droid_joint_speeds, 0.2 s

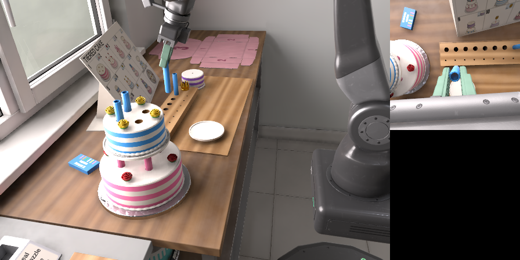R joints 10 27 77 4 56 -12, 607 -149 260, 34 0 -94, 1 -100 0, 17. Torso joints 404. Base. Camera 282 734 612, 23 -81 -53, -97 -24 -6

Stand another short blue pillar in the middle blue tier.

[-0.42, -0.28, 0.13, -0.17, 0.13, 0.49, 0.90, 0.000, 0.000, 0.000, 0.00]
